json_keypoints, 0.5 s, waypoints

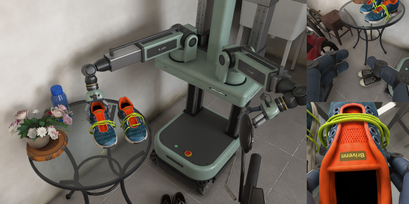R 670 -214 742, 25 45 -86, 87 -50 0, 73, tips 0 -49 145, 12 42 147, -12 41 147. L 390 396 908, 57 -63 -53, -79 -59 -15, 30, tips 0 24 146, 12 -23 146, -12 -23 146. Camera 1319 698 1758, -58 -50 -64, -65 76 1
{"right": {"points": [639.3, -267.3, 845.0, 629.1, -190.4, 742.2, 710.2, -236.8, 741.9], "thumb": [0.0, -49.0, 145.2], "index": [11.5, 42.4, 147.1], "middle": [-11.5, 40.5, 146.6]}, "left": {"points": [321.9, 471.3, 971.1, 370.2, 381.0, 903.8, 409.9, 410.4, 911.2], "thumb": [0.0, 23.8, 145.6], "index": [11.5, -23.3, 146.2], "middle": [-11.5, -23.1, 146.4]}}

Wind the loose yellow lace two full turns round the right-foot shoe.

{"right": {"points": [640.4, -266.6, 839.2, 636.7, -193.1, 736.6, 704.9, -232.2, 736.3], "thumb": [0.0, -22.3, 142.3], "index": [11.5, 18.7, 143.2], "middle": [-11.5, 19.8, 143.4]}, "left": {"points": [321.8, 471.3, 971.1, 370.1, 380.9, 903.8, 409.8, 410.4, 911.3], "thumb": [0.0, 24.7, 145.7], "index": [11.5, -23.8, 146.2], "middle": [-11.5, -23.0, 146.4]}}
